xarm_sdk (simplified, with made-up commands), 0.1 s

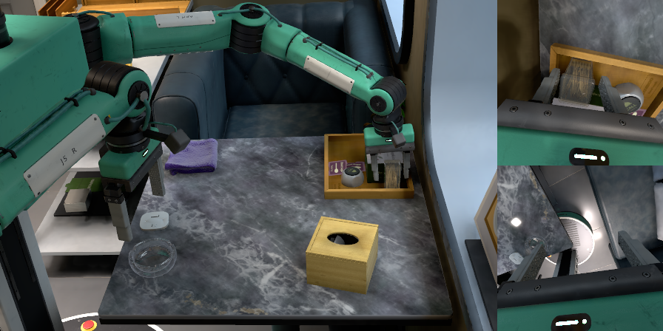R 448 -224 1091, 0 0 -100, 0 -100 0, 110. L 759 396 801, 8 2 -100, -97 -21 -8, 60. Camera 908 -956 1683, -30 79 -53, 95 31 -8
right.set_servo_cartesian([447.7, -223.6, 1090.7, 180.0, 0.1, 0.0])
right.set_gripper_position(850)
left.set_servo_cartesian([759.1, 396.4, 801.3, -175.2, 0.1, -77.5])
left.set_gripper_position(460)

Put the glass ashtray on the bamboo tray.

right.set_servo_cartesian([447.8, -223.6, 1090.6, 179.9, 0.1, -0.1])
left.set_servo_cartesian([758.9, 396.9, 800.9, -175.2, 0.1, -77.6])
